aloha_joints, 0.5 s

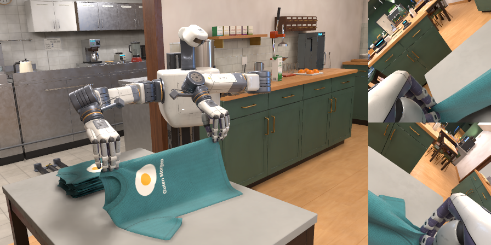R joints 94 44 -79 41 102 -59 -28, 762 -421 970, 16 6 -99, 92 35 17, 1, tips 16 31 124, 21 47 124, 5 46 125, -12 47 122, -28 49 109. L joints 99 -1 -88 75 51 -99 92, 630 -72 971, 16 6 -99, -92 -36 -17, 0, tips 16 -32 123, 21 -47 124, 4 -43 123, -12 -46 122, -28 -49 109. Torso joints 566. Base. Camera 1698 -448 1313, -94 24 -24, 25 97 -4
[1.725, -0.019, -1.531, 1.311, 0.893, -1.722, 1.609, 0.00, 0.016, -0.032, 0.123, 0.021, -0.047, 0.124, 0.004, -0.043, 0.123, -0.012, -0.046, 0.122, -0.028, -0.049, 0.109, 1.638, 0.765, -1.383, 0.716, 1.786, -1.023, -0.493, 0.01, 0.016, 0.031, 0.124, 0.021, 0.047, 0.124, 0.005, 0.046, 0.125, -0.012, 0.047, 0.122, -0.028, 0.049, 0.109, 0.566, 0.000, 0.000, 0.000]

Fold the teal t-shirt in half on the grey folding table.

[1.698, -0.020, -1.593, 1.365, 0.839, -1.710, 1.687, 0.00, 0.020, -0.071, 0.103, 0.018, -0.024, 0.112, 0.005, -0.036, 0.119, -0.012, -0.047, 0.122, -0.028, -0.049, 0.109, 1.573, 0.847, -1.363, 0.847, 1.797, -0.922, -0.475, 0.00, 0.020, 0.071, 0.104, 0.018, 0.025, 0.113, 0.005, 0.035, 0.119, -0.012, 0.047, 0.122, -0.028, 0.049, 0.109, 0.567, 0.000, 0.000, 0.000]
